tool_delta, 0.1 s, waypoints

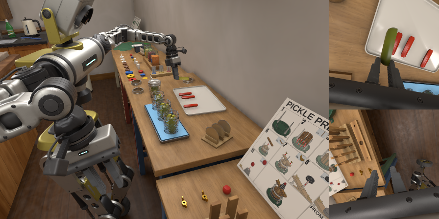R -125 352 303, 29 96 -4, -94 28 -20, 28. L 52 452 1149, 16 98 -13, 32 -18 -93, 17. Base. Camera 1413, -2 50 87, 100 3 0

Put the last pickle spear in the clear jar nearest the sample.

R501501500499500500500 L485530444477464472498 B500500500
